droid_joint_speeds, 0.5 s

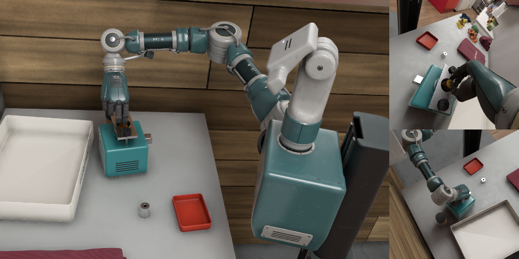R joints 110 54 -115 76 -39 89 83, 524 -254 171, 0 2 -100, -39 92 2, 4, tips 8 36 122, 23 62 126, 5 49 122, -10 43 57, -22 41 52. Torso joints 623. Base. Camera 183 780 953, 9 -80 -59, -98 -19 11

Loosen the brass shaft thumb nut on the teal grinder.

[0.15, 0.20, -0.12, 0.28, -0.05, -0.49, 0.64, 0.73, -0.001, -0.017, 0.008, 0.002, 0.019, 0.003, 0.000, 0.030, 0.004, 0.000, -0.004, 0.016, -0.001, -0.001, 0.014, 0.000, -0.001, -0.001, -0.008]
